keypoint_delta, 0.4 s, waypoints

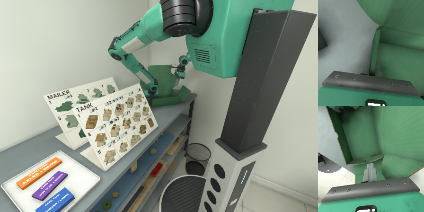R 164 397 1217, -18 98 7, -29 -12 95, 0. L -67 521 1133, -17 86 48, 94 -1 34, 9. Base. Camera 547, 1 45 89, 100 -3 0

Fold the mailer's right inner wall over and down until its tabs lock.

R507496510493499499492497507 L497514497495498503503498506 B500500500
